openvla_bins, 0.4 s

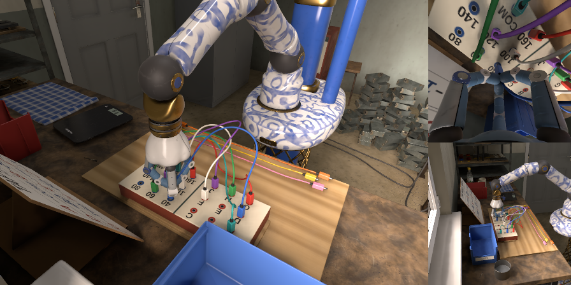R -93 98 602, -2 82 57, 96 18 -22, 1, tips 0 -7 131, 9 3 132, -8 3 133. Base. Camera 521, 3 -82 -58

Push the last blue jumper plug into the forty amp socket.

124 130 131 129 127 130 0 128 128 128 128 128 128 128 128 128 128 128 128
